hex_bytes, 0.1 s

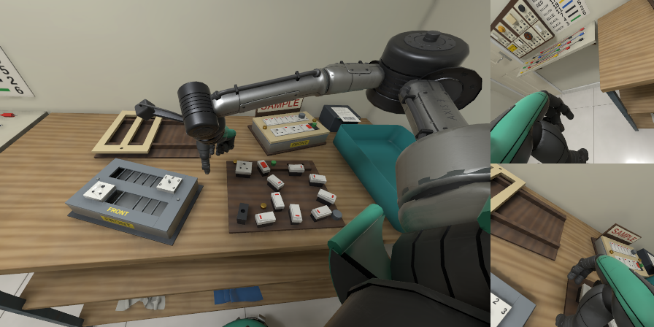R -61 339 369, -2 100 0, 16 0 99, 56, tips 15 11 124, 24 82 125, 6 83 125, -10 41 66, -22 39 59. L -634 242 -90, 0 100 1, 57 0 -82, 33, tips 15 -13 124, 15 -80 126, 6 -43 74, -10 -40 66, -21 -39 60. Base. Head -35 37. Camera 437, 6 68 73, 100 -8 0

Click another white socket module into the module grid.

72F88980B8038047D069B800800800800800800800800800800800800800800800800800800800800800A57800800800800800800800800800800800800800800800800800800800800
